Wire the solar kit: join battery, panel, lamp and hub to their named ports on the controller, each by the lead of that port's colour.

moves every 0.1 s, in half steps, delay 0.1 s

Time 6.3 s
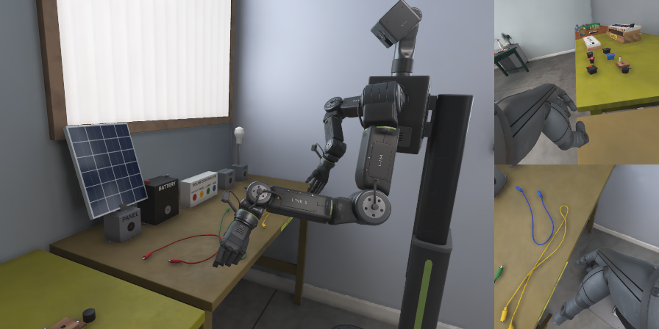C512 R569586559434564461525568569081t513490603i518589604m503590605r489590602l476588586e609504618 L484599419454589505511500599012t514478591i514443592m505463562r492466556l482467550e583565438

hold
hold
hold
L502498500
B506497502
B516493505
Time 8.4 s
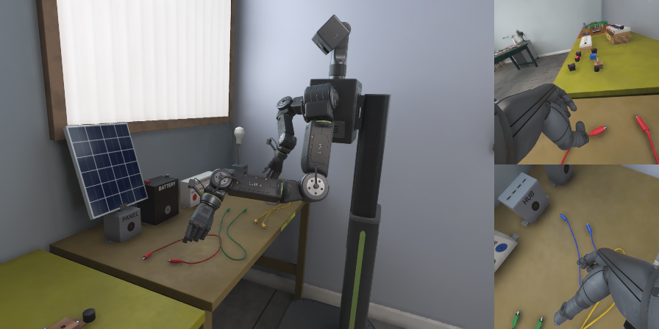C512 R524586599440564452516568571081t513490603i518589604m503590605r489590602l476588586e556504662 L459598448454589499498500600012t514478591i514443592m505463562r492466556l482467550e555565479

hold
hold
hold
hold
hold
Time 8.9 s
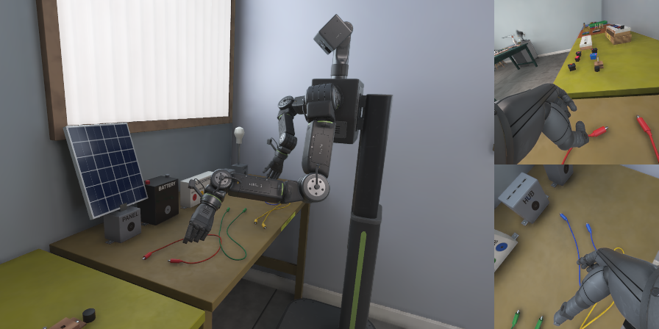C512 R524586598440564452516568571081t513490603i518589604m503590605r489590602l476588586e556504662 L459599448454589499498500600012t514478591i514443592m505463562r492466556l482467550e555565479

hold
hold
hold
L500520504
L498544506
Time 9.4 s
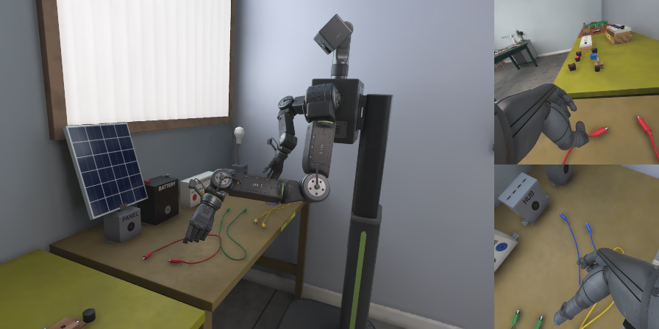C512 R524586598440564452516568572081t513490603i518589604m503590605r489590602l476588586e556504662 L459599448454589499498500600012t514478591i514443592m505463562r492466556l482467550e555565479

L498562508
L498560508
L500542508
hold
hold
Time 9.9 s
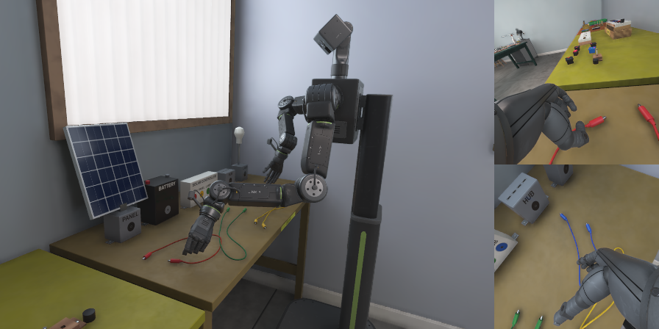C512 R524586598440564452516568572081t513490603i518589604m503590605r489590602l476588586e556504662 L458609449454589499498500600012t514478591i514443592m505463562r492466556l482467550e554566482

hold
L502498500
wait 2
L486510501
L472520501
L464534502
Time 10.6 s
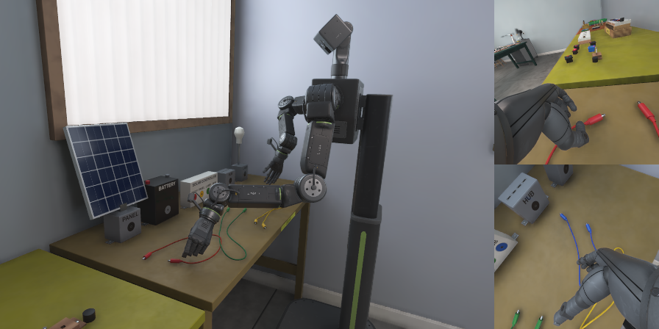C512 R524586598440564452516568572081t513490603i518589604m503590605r489590602l476588586e556504662 L457611449454589499498500600012t514478591i514443592m505463562r492466556l482467550e553566483

L468538502t500497500i500503500
L478540501t501495500i501505500
L488534501
L496522500i501505500
Li500504500
